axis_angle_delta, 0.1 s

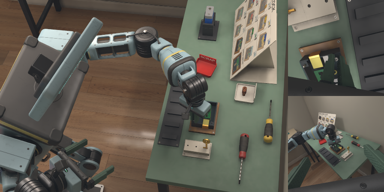R 403 -263 1255, 54 79 -29, 82 -57 -1, 110. L 620 140 893, 0 0 -100, -89 46 0, 8. Base. Camera 765 -792 2355, -20 55 -81, 97 22 -9

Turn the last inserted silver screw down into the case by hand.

right position: 0.0 0.0 0.0
left position: -0.1 -0.1 -0.1; rotation: 0.00 0.00 -1.00 29.5; gripper: 0.0
base: 0.0 0.0 0.0
